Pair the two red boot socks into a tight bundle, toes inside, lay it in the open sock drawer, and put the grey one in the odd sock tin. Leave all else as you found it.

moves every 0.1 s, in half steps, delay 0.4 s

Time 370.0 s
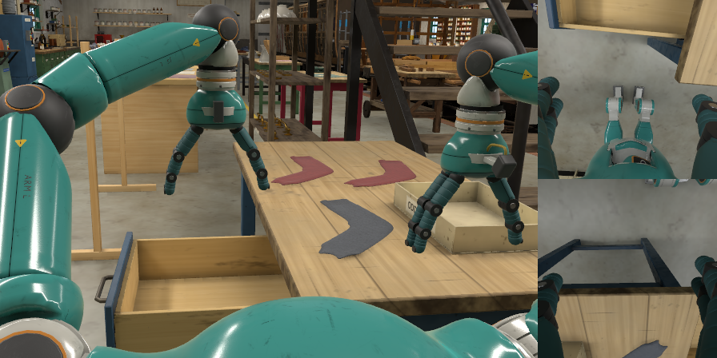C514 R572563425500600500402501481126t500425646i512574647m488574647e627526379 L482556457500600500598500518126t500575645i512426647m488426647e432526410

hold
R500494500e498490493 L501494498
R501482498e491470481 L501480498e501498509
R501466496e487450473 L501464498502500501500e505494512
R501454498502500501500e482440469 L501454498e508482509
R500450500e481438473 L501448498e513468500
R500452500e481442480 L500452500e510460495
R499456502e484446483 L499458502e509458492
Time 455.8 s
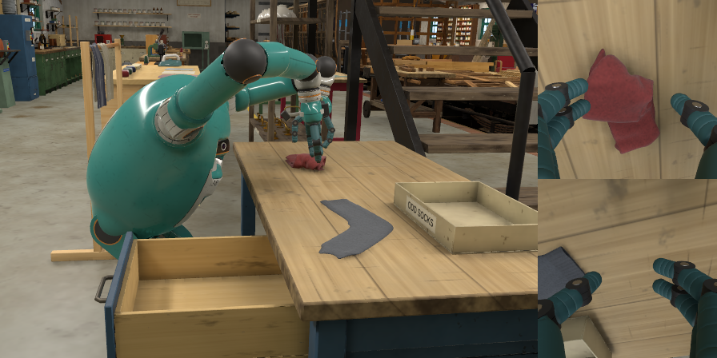C514 R536576615517598502501498600050t500465645i512533646m488533646e489513550 L537580684486598489401486501081t500553646i512454646m488455647e529539762

L503496518491468516500t500497500i500502500m500501500
L504496516491468516500t500495500i500501500
L504496516492468519500t500496500i500502500m500502500
L504500516492468519500t500498500i500499500m500499500
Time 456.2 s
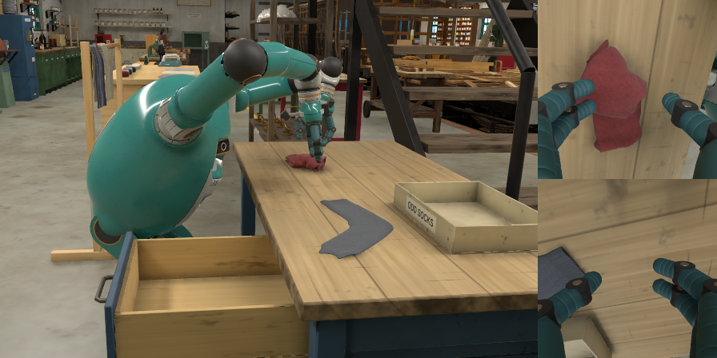C514 R536576615517598502501498600050t500465645i512533646m488533646e489513550 L538579688476594477407471476067t500544646i512460647m488461647e525540769

L505504518491468516500
L503508518491468516500e467498532
L503512518493468517500e465494531
L503514518493468517500
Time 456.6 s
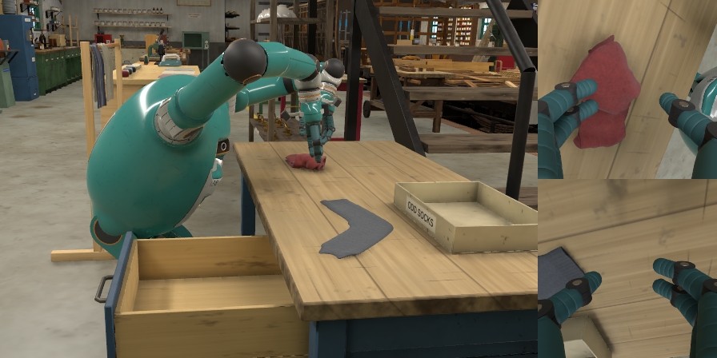C514 R536576615517598502501498600050t500465645i512533646m488533646e489513550 L539578691472589464420458457061t500540646i512463647m488463647e520542776

L503514518491468516500
L504512516491468516500
L504514516491470516500
L504514516491470516500
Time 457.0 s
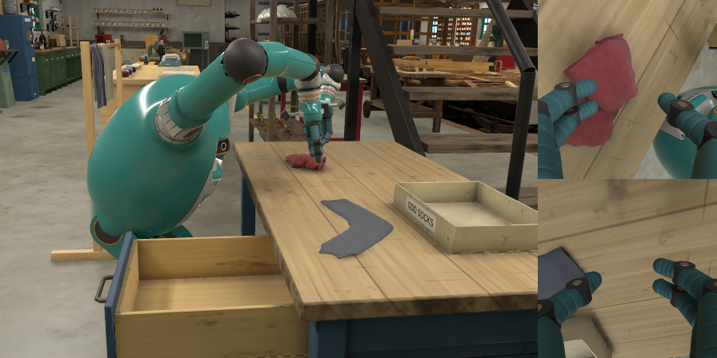C514 R536575615517598502501498600050t500465645i512533646m488533646e489513550 L539579694471584453437447444060t500540646i512462647m488462647e513541783

L502512515493472515500
L500508513495480511500
L502506507496486507500
L501504502
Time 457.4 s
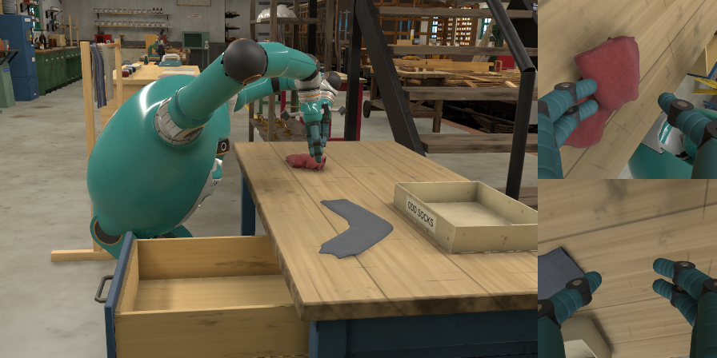C514 R536576615517598502501498600050t500465645i512533646m488533646e489513550 L540582698475576440461435434060t500540646i512462647m488462647e505542789

hold
hold
L500522500
L499540498
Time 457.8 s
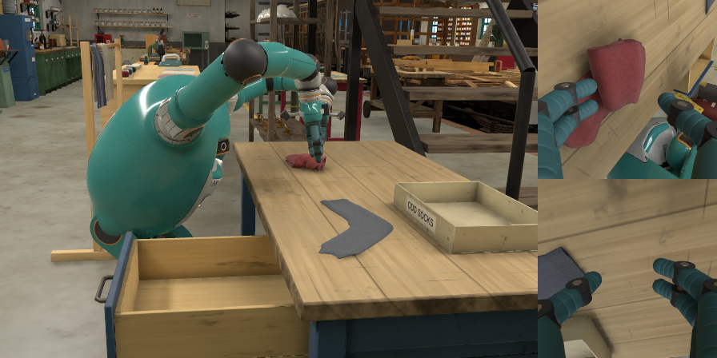C514 R536576615517598502501498600050t500465645i512533646m488533646e489513550 L541584701479571433478429433060t500540646i512462647m488462647e499541792

L497538489
L495524482
L493512475
L492504470
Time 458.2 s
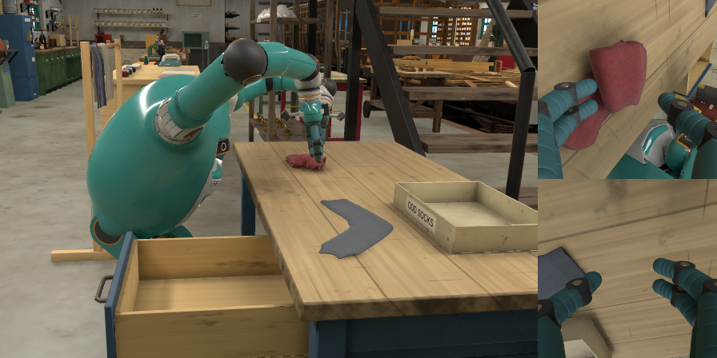C514 R536576615517598502501498600050t500465645i512533646m488533646e489513550 L541585701480571432479429433060t500540646i512462647m488462647e499541792

L493500475
L495500484
L497500491
hold
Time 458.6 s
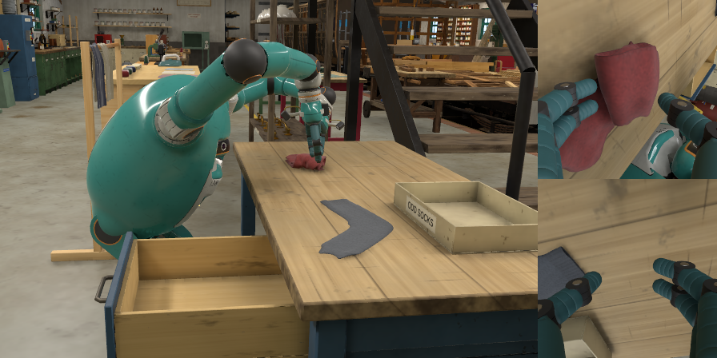C514 R536576615517598502501498600050t500465645i512533646m488533646e489513550 L540592697479571432479429433060t500540646i512462647m488462647e502544791

hold
hold
hold
Lt500495500i500505500m500505500
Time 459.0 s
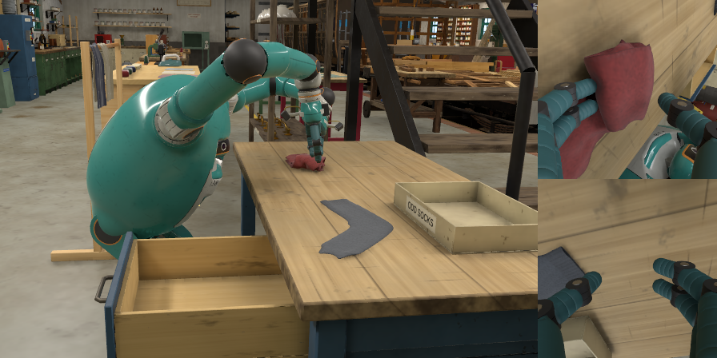C514 R536576615517598502501498600050t500465645i512533646m488533646e489513550 L539592693479571432479429433060t500540646i512462647m488462647e504545790

hold
Lt500495500i500505500m500505500
Lt500495500i500505500m500505500
Lt500495500i500505500m500505500
Lt500495500i500505500m500505500
Lt500495500i500505500m500505500
Lt500495500i500505500m500505500
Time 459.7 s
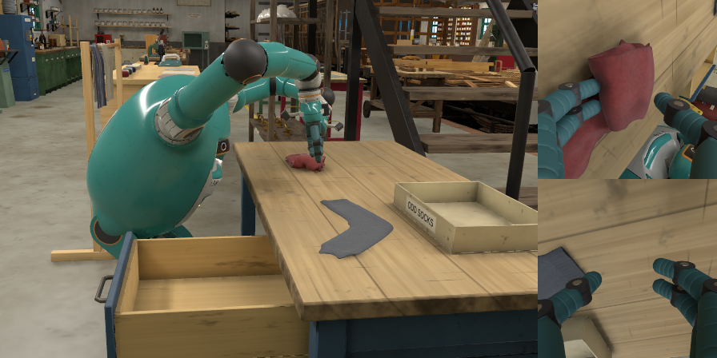C514 R536576615517598502501498600050t500465645i512533646m488533646e489513550 L539592693479571432479429433052t500535646i512466647m488466647e504545790

Lt500494500i500505500m500505500
Lt500495500i500505500m500505500
Lt500495500i500505500m500505500
Lt500495500i500505500m500505500
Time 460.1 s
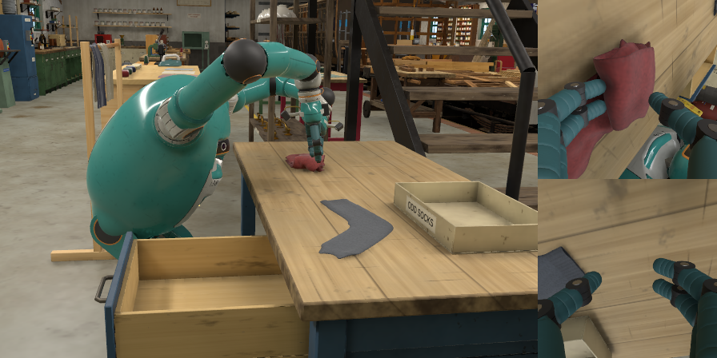C514 R536576615517598502501498600050t500465645i512533646m488533646e489513550 L539592693479571432479429433041t500529646i512472647m488472647e504545790

Lt500495500i500505500m500505500
Lt500495500i500505500m500505500
Lt500495500i500505500m500505500
Lt500495500i500505500m500505500
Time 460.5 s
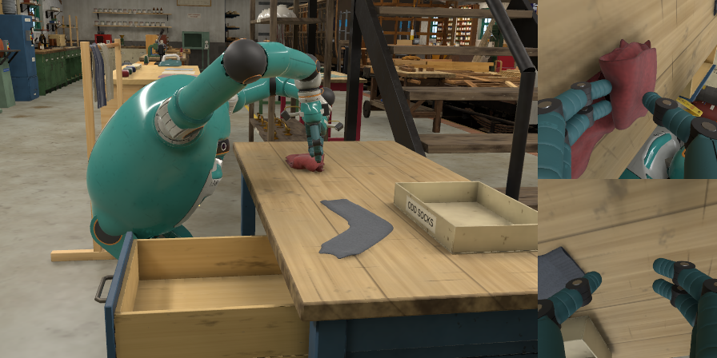C514 R536576615517598502501498600050t500465645i512533646m488533646e489513550 L539592693479571432479429433028t500523646i512477647m488478647e504545790

Lt500495500i500505500m500505500
Lt500495500i500505500m500505500
Lt500495500i500505500m500505500
Lt500494500i500505500m500506500
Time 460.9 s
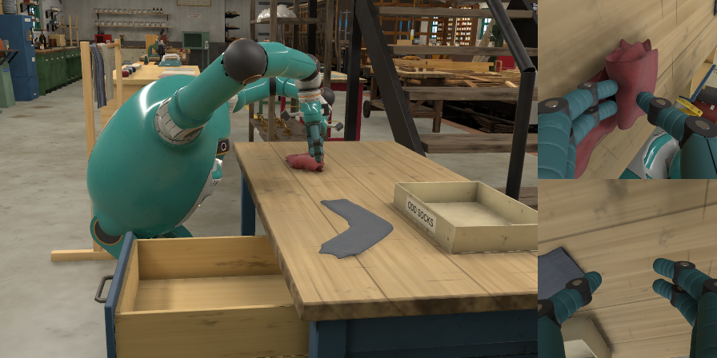C514 R536576615517598502501498600050t500465645i512533646m488533646e489513550 L539592693479571432479429433017t500517646i512483647m488483647e504545790

Lt500494500i500506500m500506500
Lt500494499i500506499m500507499
Lt500497499i500507499m500508499
Li500508499m500509499
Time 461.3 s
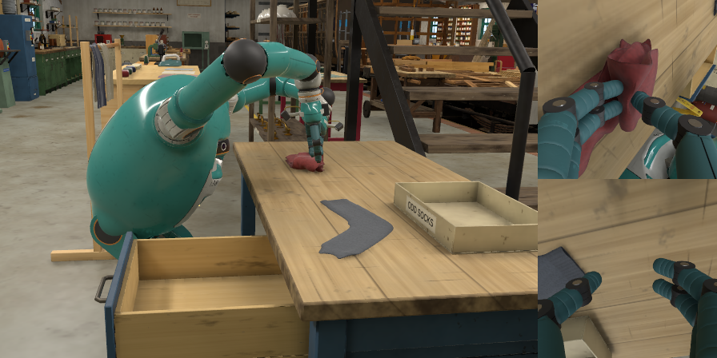C514 R536576615517598502501498600050t500465645i512533646m488533646e489513550 L539592693479571432479429433006t500511646i512488647m488488647e504545790

hold
Lt500494498i500504498m500505498
Lt500484493i500511495m500512494
Lt500474486i500518490m500519489
Lt500468481i500524487m500525486
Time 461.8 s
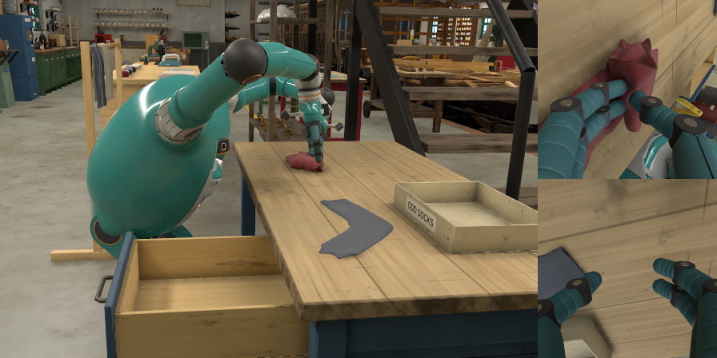C514 R536576615517598502501498600050t500465645i512533646m488533646e489513550 L539592693479571432479429433002t500510647i512491648m488492648e504545790

Lt500469482i500523487m500524487
hold
hold
L496496493507502498500
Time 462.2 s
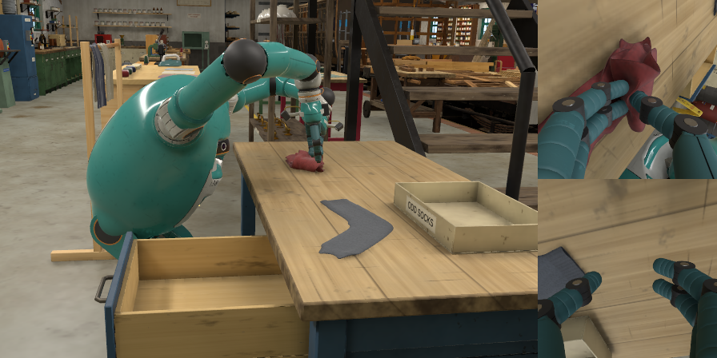C514 R536576615517598502501498600050t500465645i512533646m488533646e489513550 L539592693479571432479429433000t500510647i512494647m488495648e504545790

L487486479519508491500
L483478472527512485500
L484476470530512484500e543478463
L482480469530512484500
L482486469530512484500
L481492467529512486500
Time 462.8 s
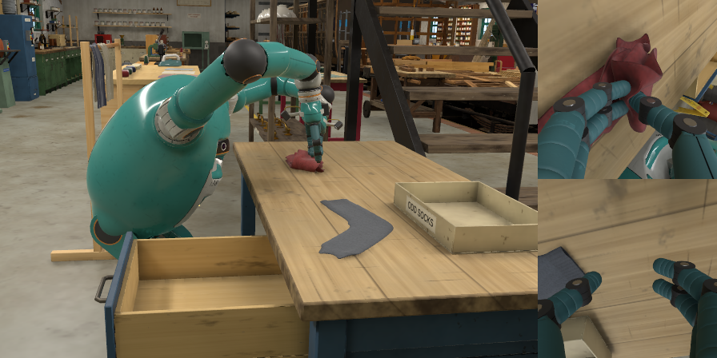C514 R536576615517598502501498600050t500465645i512533646m488533646e489513550 L538591692480574436477432430000t500509646i512495647m488495648e506544788

L480498464529512486500
L478502462530512484500
L480504463530512484500
L480508463528512483500
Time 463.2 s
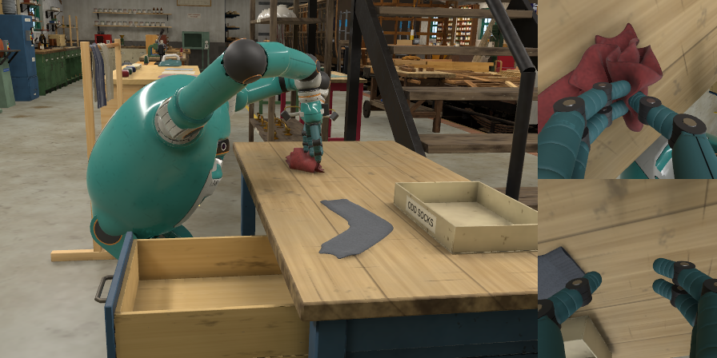C514 R536576615517599502501498600050t500465645i512533646m488533646e489513550 L534587685485590458462456419000t500509646i512495647m488494648e517540779

L480514464527512485500
L481520467525512487500
L481528467523510486500
L481532467522510488500
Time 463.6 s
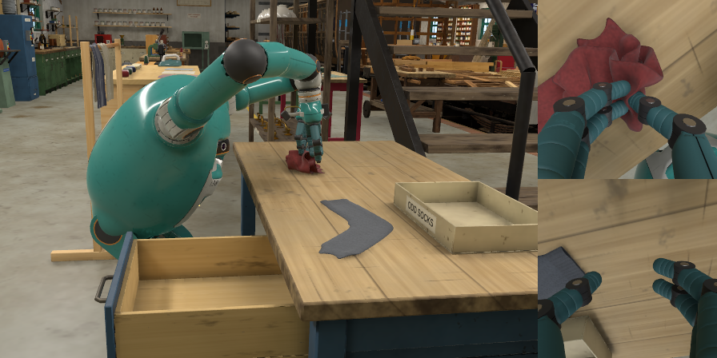C514 R536576615517599502501498600050t500465645i512533646m488533646e489513550 L530587677493598480451480416000t500509646i512495647m488494648e528536762

L484532470522508490500e515492417
L486528477517506491500
L490520484511504493500
L495512490506504495500
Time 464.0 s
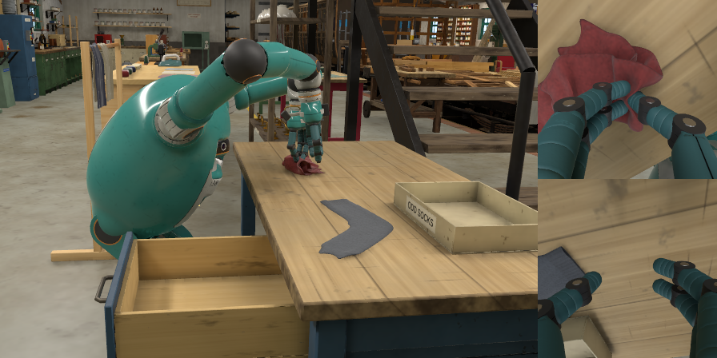C514 R536576615517599502501498600050t500465645i512533646m488533646e489513550 L526591670503600500443502418000t500508646i512495647m488494648e536533743

L497508495502502499500
hold
L500504500
hold
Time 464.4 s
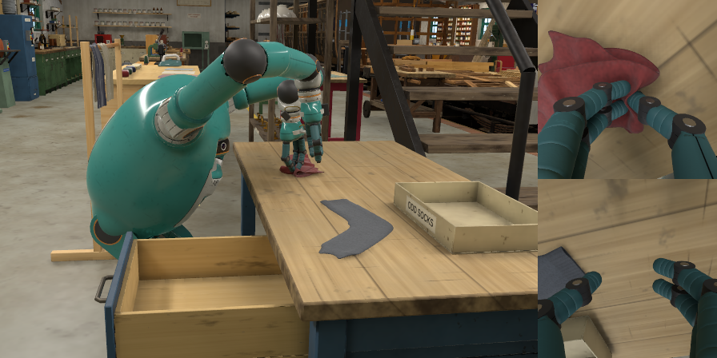C514 R536576615517598502501498600050t500465645i512533646m488533646e489513550 L523597664510599513439517422000t500508646i512495647m488494648e538532728

L500500500500500500500
hold
hold
hold
L500500500500500500500
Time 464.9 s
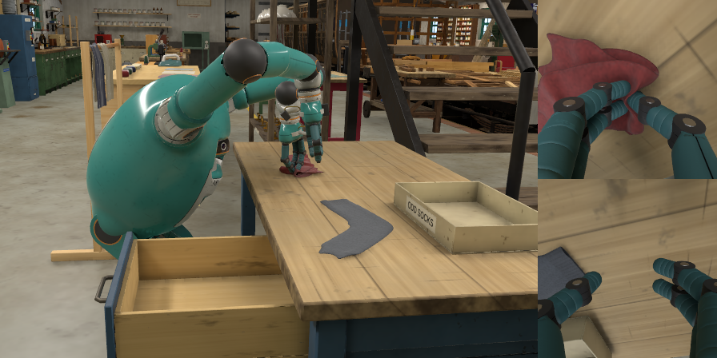C514 R536576615517598502501498600050t500465645i512533646m488533646e489513550 L523597664512598514439518423000t500508646i512495647m488494648e538532726

hold
hold
hold
Lt500473483i500520489m500523487
Lt500484490i500509494m500512492
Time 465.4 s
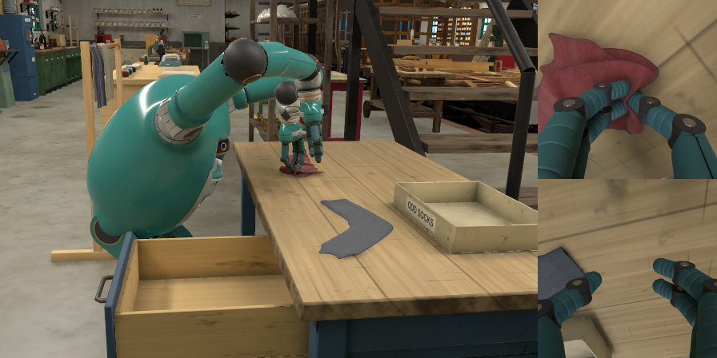C514 R536576615517598502501498600050t500465645i512533646m488533646e489513550 L523597664512598515439519423000t500508646i512495647m488494648e538532726

Lt500506498i500490499m500492498
Lt500519500i500481500m500480499
Lt500522500i500477500m500478499
Lt500518500m500482500
Lt500507500i500492500m500492500
Lt500501500m500498500
L502494501
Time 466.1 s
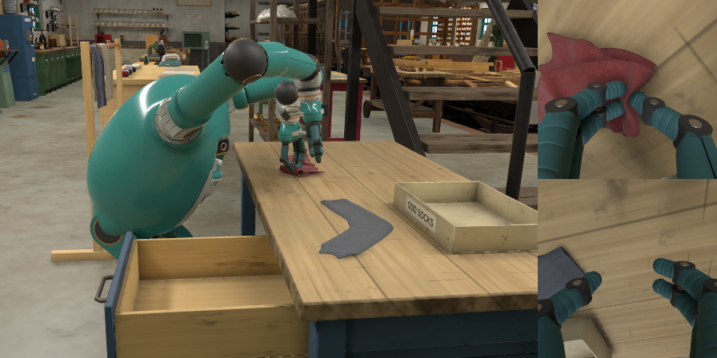C514 R536576615517598502501498600050t500465645i512533646m488533646e489513550 L523597664512598515439519423010t500514645i512488646m488487646e538532726

L504474501497500503500t500499500
L508454507494500505500
L524448518492500506500
L539450529489500507500
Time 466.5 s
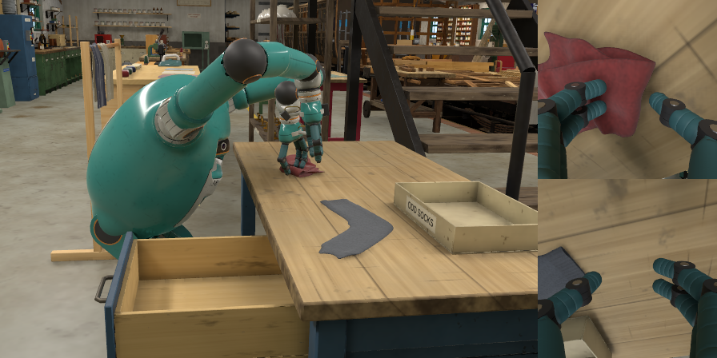C514 R536576615517598502501498600050t500465645i512533646m488533646e489513550 L523597664512598515439519423042t500530645i512472646m488471646e538532726

L553460539486500510500
L559470541486500512500
L546480533489500509500
L530486520494500506500
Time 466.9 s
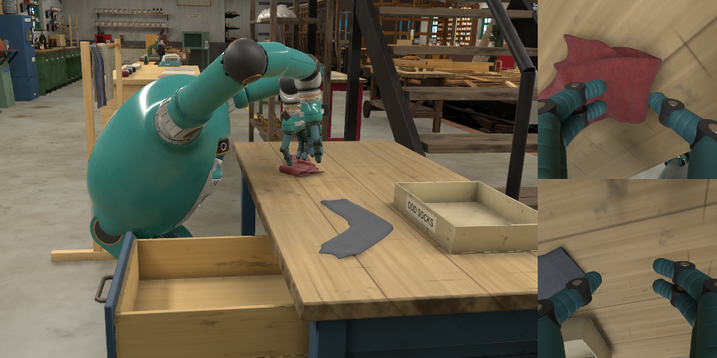C514 R536575615517598502501498600050t500465645i512533646m488533646e489513550 L526589666509599511438514423041t500530645i512472646m488471646e537529732

L514494509497500503500
hold
hold
L500500500501498498500
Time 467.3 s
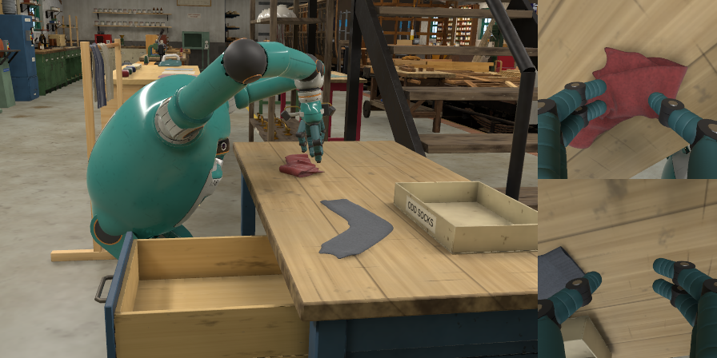C514 R536576615517598502501498600050t500465645i512533646m488533646e489513550 L536582673502600502438503422041t500530645i512472646m488471646e534531747

L499502502500484500500t500498500i500501500m500501500
L496504505500470500500t500492498i500506499m500506499e494488506
L496504507500464500500t500498500i500502500m500502500
L496504507500462500500t500492498i500507499m500507499
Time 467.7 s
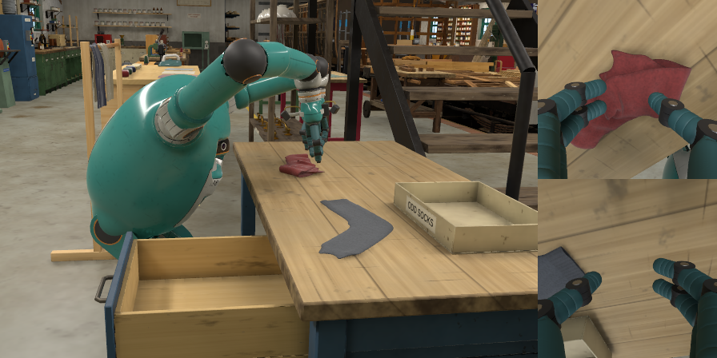C514 R536576615517598502501498600050t500465645i512533646m488533646e489513550 L538581675500600500438500422041t500530645i512472646m488471646e533531749

L498504508498462499500t500502501i500499501m500499501
L498504508498462499500
L496506507500462500500
L496506507500464500500m500499500
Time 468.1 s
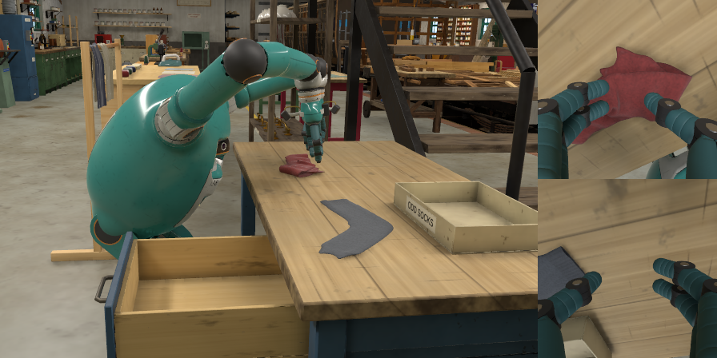C514 R536576615517598502501498600050t500465645i512533646m488533646e489513550 L538581676500600500453500412033t500525644i512475646m488475646e532529750

L498504506500464500500
L498504506500464500500
L496504507498464499500
L496504507498462499500
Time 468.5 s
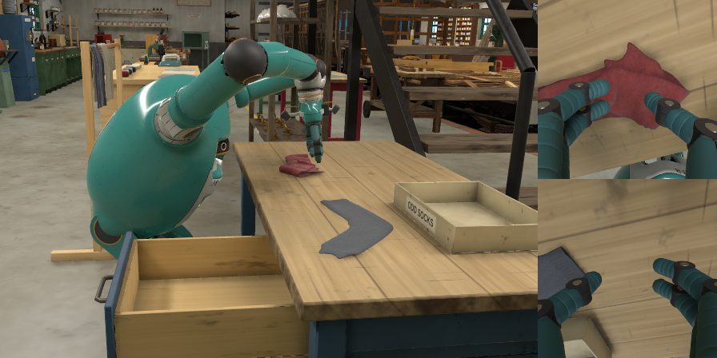C514 R536576615517598502501498600050t500465645i512533646m488533646e489513550 L537583678501600499481499402035t500526645i512475647m488474647e531529752

L498504508499462502500
L498504506499464502500e494492506
L496506505500464500500
L496504507500462500500
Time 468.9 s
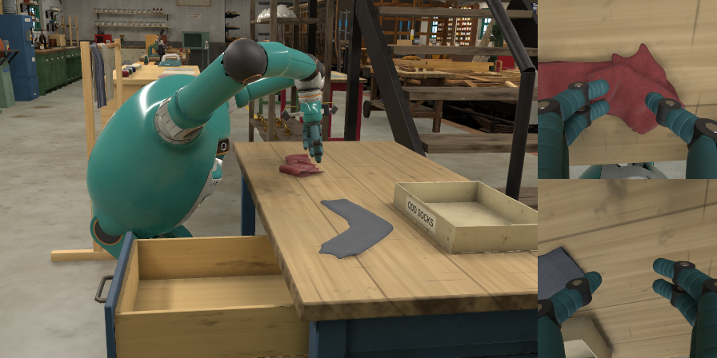C514 R536576615517598502501498600050t500465645i512533646m488533646e489513550 L536584679502600498509498400035t500527645i512474647m488474647e530529754

L496504507498462499500
L498506508498464499500
L498506508500464500500
L496504507500464500500
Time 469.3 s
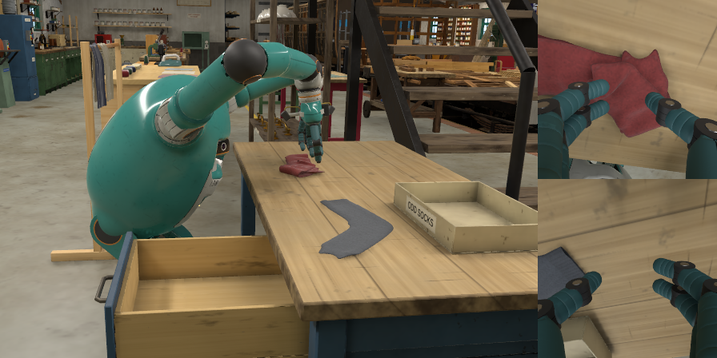C514 R536576615517599502501498600050t500465645i512533646m488533646e489513550 L536585680502600498537498407035t500527645i512474647m488474647e529528756

L496504505500462500500
L496504505500462500500
L496504507500466500500e493490508
L498504508498468499500
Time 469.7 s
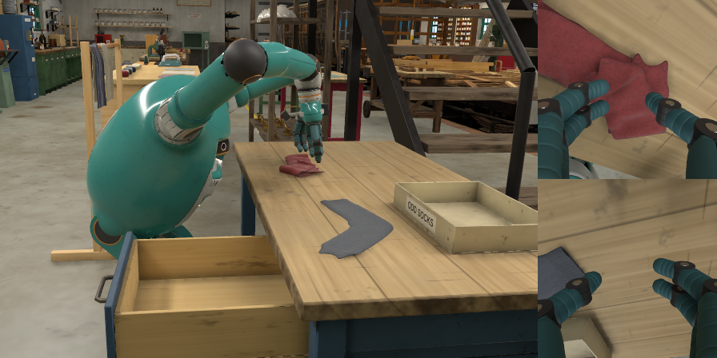C514 R536576615517598502501498600050t500465645i512533646m488533646e489513550 L535586682503600498561497421035t500527645i512474647m488474647e528527758

L499504504498476499500
L499502502499484502500
L499500502
hold
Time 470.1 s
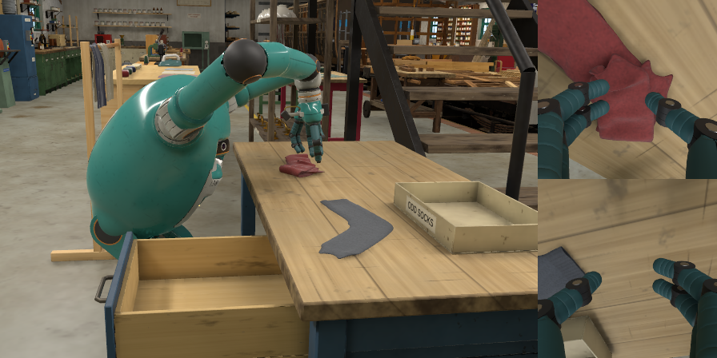C514 R536576615517598502501498600050t500465645i512533646m488533646e489513550 L534586683504600498579496439035t500527645i512474647m488474647e527526759

hold
hold
L497528497
L494552492
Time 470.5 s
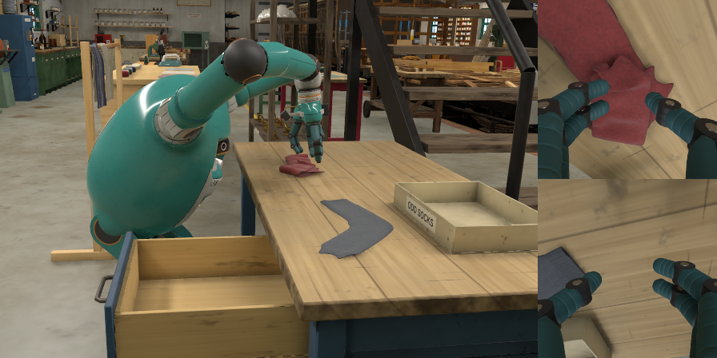C514 R536576615517598502501498600050t500465645i512533646m488533646e489513550 L534587684504600498588496453035t500527645i512474647m488474647e526526760

L496548493
L497532497
L498522499
L500514500
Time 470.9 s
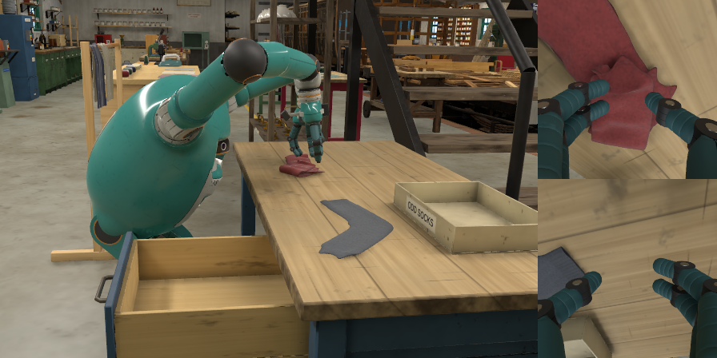C514 R536575615517598502501498600050t500465645i512533646m488533646e489513550 L534589684503600498588496453035t500527645i512474647m488474647e527527760

hold
hold
Lt500496500i500504500m500504500
Lt500495500
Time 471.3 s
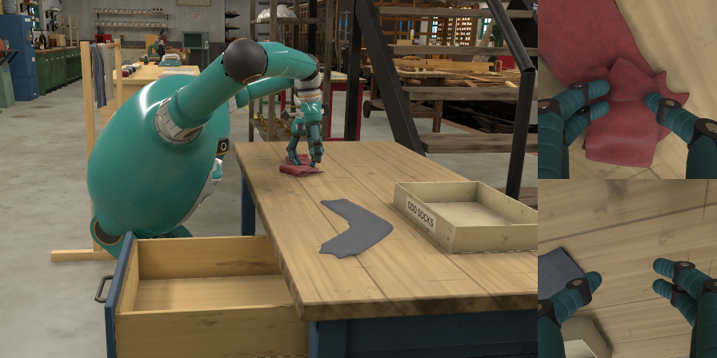C514 R536576615517598502501498600050t500465645i512533646m488533646e489513550 L533598683503600498588496452035t500527645i512475647m488474646e529531758

Li500504500m500504500
Lt500495500i500504500m500504500
Lt500495500i500504500m500504500
Lt500495500i500504500m500504500
Lt500495500i500504500m500505500
Lt500495500i500504501
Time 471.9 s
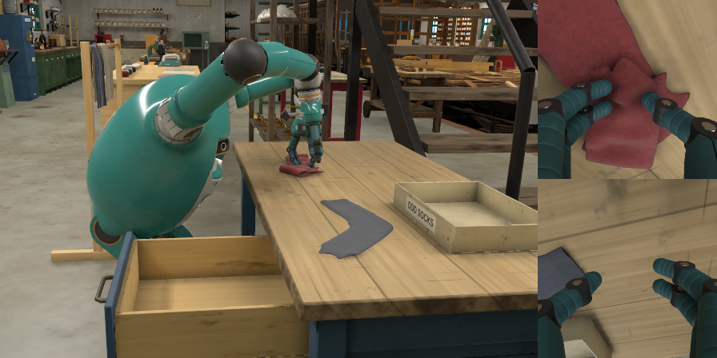C514 R536576615517598502501498600050t500465645i512533646m488533646e489513550 L533598683503600498588496452028t500523645i512477646m488477646e529531758

Lt500495500m500505500
Lt500495500i500504500m500505500
Lt500494500i500505500m500505500
Lt500494500i500505500m500505500
